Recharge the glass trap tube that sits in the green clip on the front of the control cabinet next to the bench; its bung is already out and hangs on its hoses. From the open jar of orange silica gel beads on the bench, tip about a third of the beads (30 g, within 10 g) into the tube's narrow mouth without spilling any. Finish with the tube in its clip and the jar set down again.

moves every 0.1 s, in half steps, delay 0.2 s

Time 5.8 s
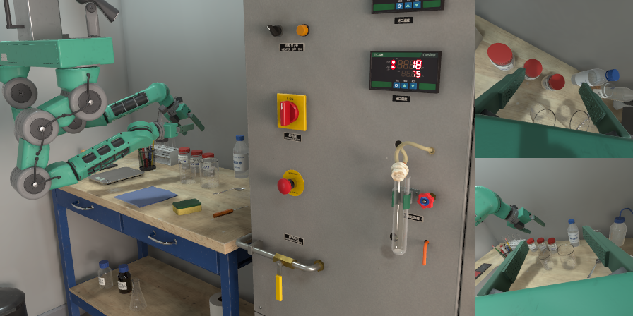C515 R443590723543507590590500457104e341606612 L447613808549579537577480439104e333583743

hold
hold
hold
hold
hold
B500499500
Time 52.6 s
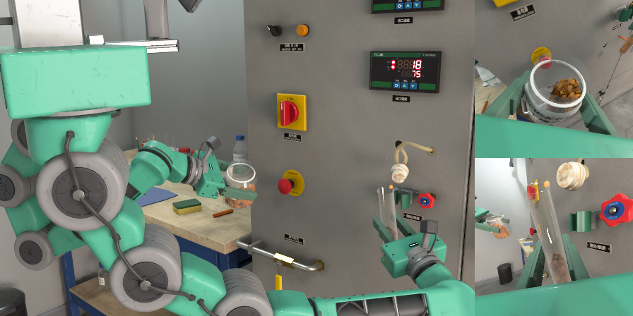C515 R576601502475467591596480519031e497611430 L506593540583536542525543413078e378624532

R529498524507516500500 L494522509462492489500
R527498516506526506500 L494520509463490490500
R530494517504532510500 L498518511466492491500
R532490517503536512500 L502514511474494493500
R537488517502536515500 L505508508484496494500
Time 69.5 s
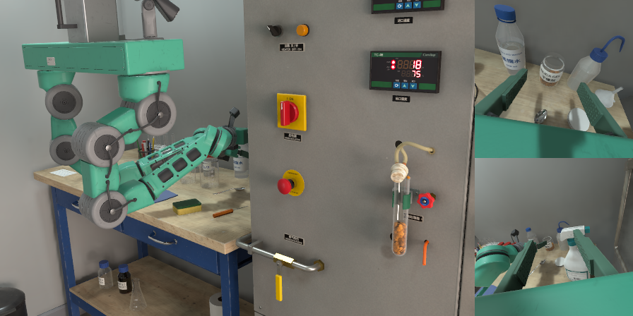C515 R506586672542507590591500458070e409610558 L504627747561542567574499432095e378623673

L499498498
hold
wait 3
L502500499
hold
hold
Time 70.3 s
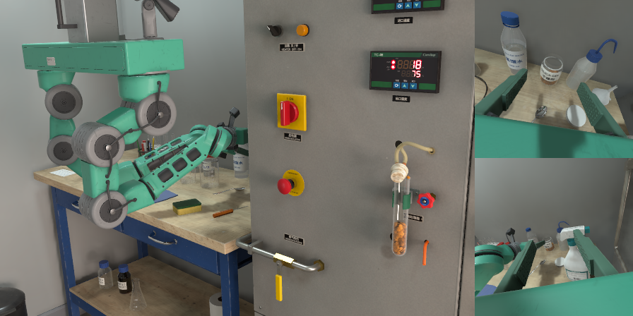C515 R506586672542506590590500457070e409610558 L502625745561542567574499433095e377623672

hold
hold
hold
hold
hold
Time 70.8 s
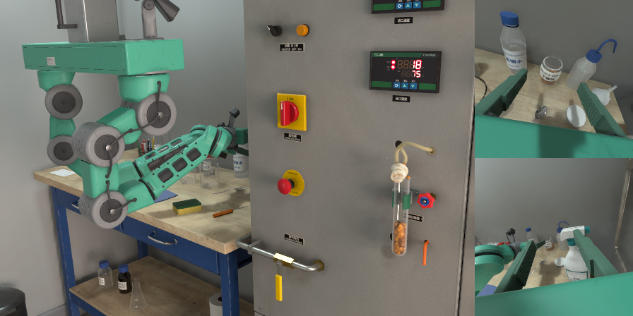C515 R506586672542506590590500457070e409610558 L502625745561542567574499433095e377623672

hold
hold
hold
hold
hold
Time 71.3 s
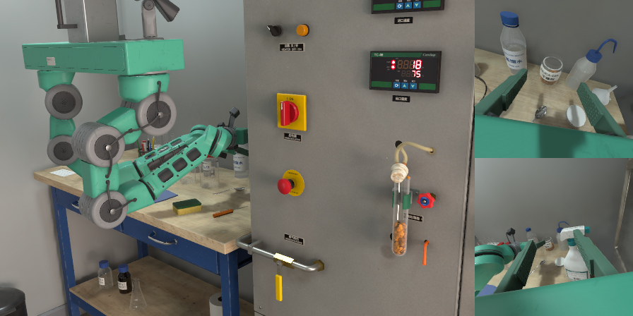C515 R507586672542506590590500457070e409610558 L502625745561542567574499433095e377623672

done
